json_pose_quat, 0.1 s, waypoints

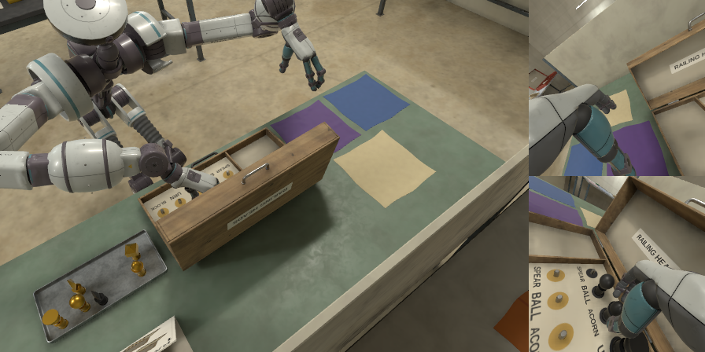R 754 -98 80, 4 1 -100, 83 55 4, 43, tips 21 26 153, 30 90 155, 6 89 155. L 752 369 308, 0 0 -100, -100 0 0, 119, tips 22 14 152, 30 -130 154, 6 -130 154. Base. Camera 1358 -429 1056, -43 43 -79, 74 67 -4
{"right": {"position": [0.754, -0.098, 0.080], "rotation": [0.013, 0.472, 0.882, 0.014], "gripper": 0.043, "thumb": [0.021, 0.026, 0.153], "index": [0.030, 0.090, 0.155], "middle": [0.006, 0.089, 0.155]}, "left": {"position": [0.752, 0.369, 0.308], "rotation": [0.000, 0.707, -0.707, 0.000], "gripper": 0.119, "thumb": [0.022, 0.014, 0.152], "index": [0.030, -0.130, 0.154], "middle": [0.006, -0.130, 0.154]}, "base": [0.000, 0.000, 0.000]}

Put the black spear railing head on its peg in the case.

{"right": {"position": [0.754, -0.098, 0.081], "gripper": 0.042, "thumb": [0.021, 0.027, 0.153], "index": [0.030, 0.090, 0.154], "middle": [0.005, 0.090, 0.154]}}
